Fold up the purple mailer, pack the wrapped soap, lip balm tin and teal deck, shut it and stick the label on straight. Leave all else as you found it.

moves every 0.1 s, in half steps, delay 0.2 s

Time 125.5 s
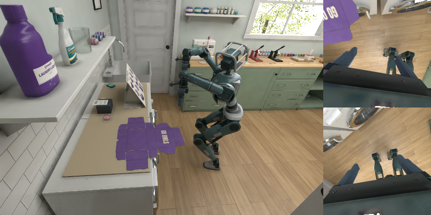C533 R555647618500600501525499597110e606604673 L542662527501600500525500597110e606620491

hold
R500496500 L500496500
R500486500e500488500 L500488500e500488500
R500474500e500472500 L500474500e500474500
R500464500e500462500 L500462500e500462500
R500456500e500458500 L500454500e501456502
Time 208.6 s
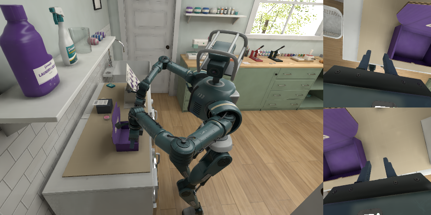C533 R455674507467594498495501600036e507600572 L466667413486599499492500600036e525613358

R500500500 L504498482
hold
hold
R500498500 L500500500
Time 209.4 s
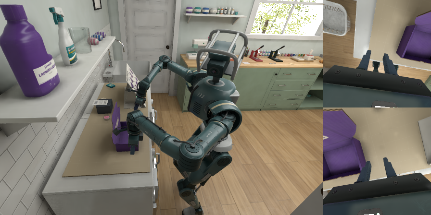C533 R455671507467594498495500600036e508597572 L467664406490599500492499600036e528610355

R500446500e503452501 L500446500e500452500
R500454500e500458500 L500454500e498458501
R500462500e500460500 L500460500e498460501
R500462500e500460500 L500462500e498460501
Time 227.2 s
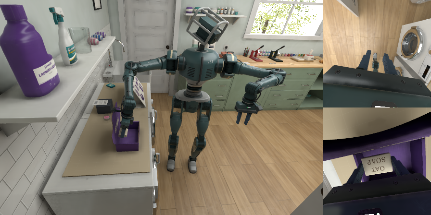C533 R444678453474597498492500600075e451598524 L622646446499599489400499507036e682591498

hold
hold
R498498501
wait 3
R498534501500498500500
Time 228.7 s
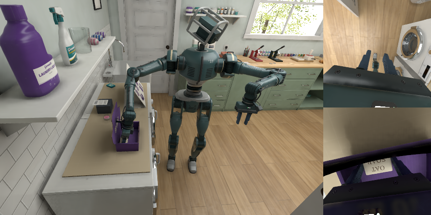C533 R443698453474597497490500599085e455607519 L622646446499599489400499507036e682591498

hold
hold
R500456500
R501410502
R504394512499500498500e472450537
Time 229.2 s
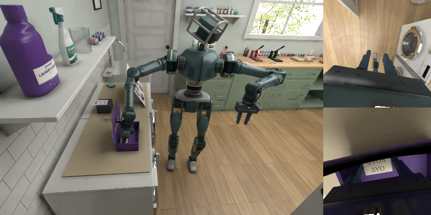C533 R443694453474597498490500599083e454605521 L622646446499599490400499507036e682591498

R506404526499502498490e471454544
R512430554498506496500e467468564
R516454580497508495500
R513470597499510494500
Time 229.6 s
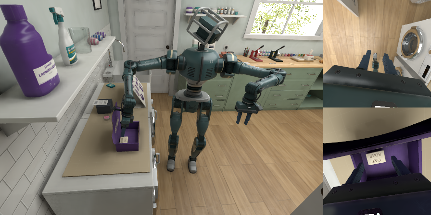C533 R444674459475597496492502600073e447596532 L622646446499599489400499507036e682591498

R509476601499510494500
R505480603499510494500
R499484604499510494500
R493492605499510494500
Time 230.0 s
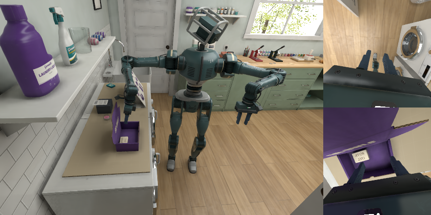C533 R446668481480598496499504600073e440596554 L622646446499599490400499507036e682591498

R488498605499512494500e505524612
R480502602499514494500e514528612
R471508598500516491500e522528605
R458516589500518491500e527524594
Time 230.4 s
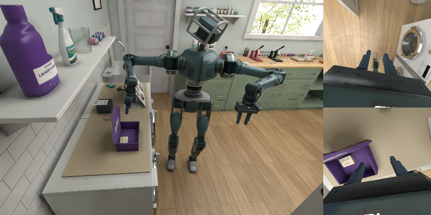C533 R444667504484599496508505600073e441601580 L622646446499599490400499507036e682592498

R442522576500520491500
R424526550499524489500
R411528523501526488500
R405526499502526490500
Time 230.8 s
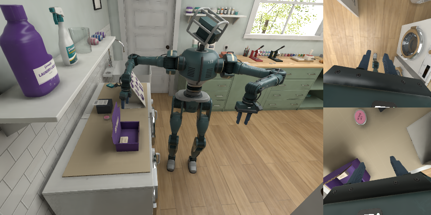C533 R431671520491600497524505597073e446605596 L622646446499599489400499507036e682592498

R405524481502524490500e480498443
R411524476501520493500
R421524477500516496500
R429528480501514497500
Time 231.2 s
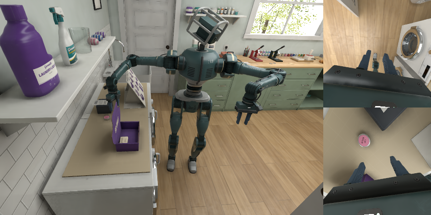C533 R410677518498600499542501591073e442603585 L622646446499599489400499507036e682591498

R437526483502510499500
R459516490500506500500
R481506494
R495502498
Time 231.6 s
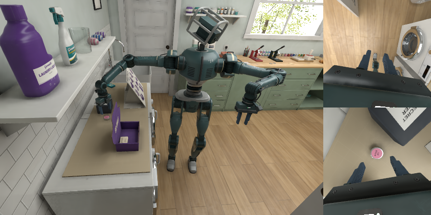C533 R397682515500600500549500587073e440600571 L622646446499599490400500507036e682591498

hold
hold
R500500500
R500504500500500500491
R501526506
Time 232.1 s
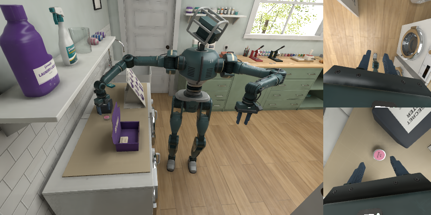C533 R396682515500600500549500587073e439600571 L622646446499599489400499507036e682591498

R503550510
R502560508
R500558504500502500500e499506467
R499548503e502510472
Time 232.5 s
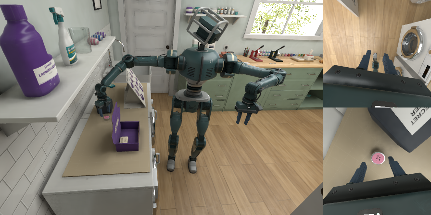C533 R397691516500600500549500587064e439599567 L622646446499599489400499507036e682591498

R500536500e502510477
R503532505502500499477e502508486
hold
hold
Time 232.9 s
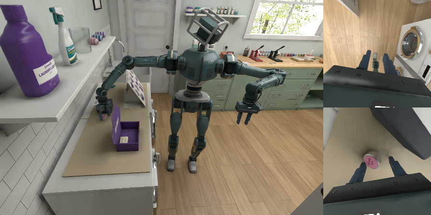C533 R396697514497600497550504587061e439601563 L623647446498599489400499507036e682592498

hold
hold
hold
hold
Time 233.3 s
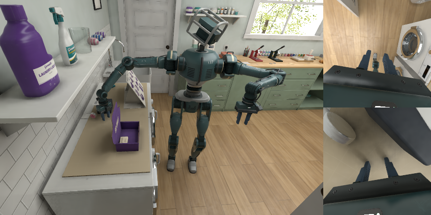C533 R397699516499600500550501587041e439602562 L622646446499599489400499507036e682592498

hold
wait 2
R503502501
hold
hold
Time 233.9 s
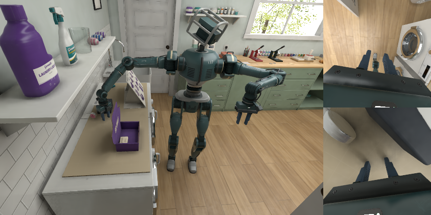C533 R397699516500600500550500587041e439601562 L622646446499599489400499507036e682592498

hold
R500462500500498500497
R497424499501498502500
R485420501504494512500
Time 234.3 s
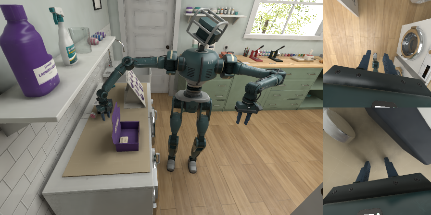C533 R397699516500600500549500587041e439601565 L622646446499599490400499507036e682592498

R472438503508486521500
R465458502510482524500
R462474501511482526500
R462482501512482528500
